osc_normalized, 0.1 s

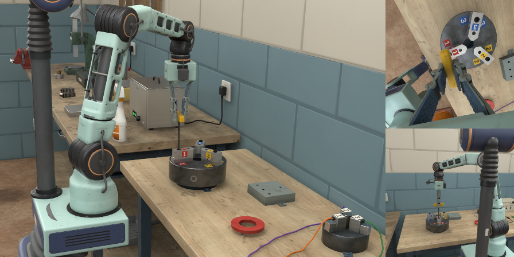R 376 256 245, 0 0 -100, 99 -13 0, 16. Base. Camera -259 -1382 690, 37 89 -27, 93 -38 3

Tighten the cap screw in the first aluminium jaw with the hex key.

[0.000, 0.000, 0.000, -0.006, -0.003, 0.356, 1.00, 0.000, 0.000, 0.000]
